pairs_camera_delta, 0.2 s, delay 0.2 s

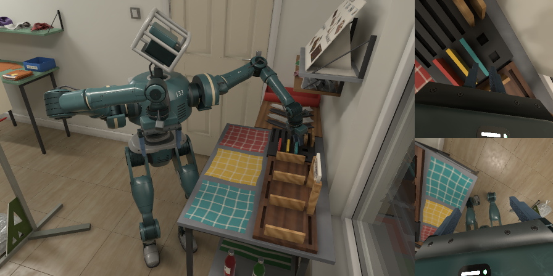R -156 34 948, -2 85 52, -91 20 -36, 110. L 470 19 1447, 30 73 61, 42 48 -77, 25. Base. Camera 1629, 2 -85 -52

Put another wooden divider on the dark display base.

R: position x=+0 y=+0 z=+0 | L: position x=+21 y=-15 z=+19 rotation rx=+0.0 ry=-14.6 rz=-8.8 | base forward=+0 left=+0 turn_left=+0.0
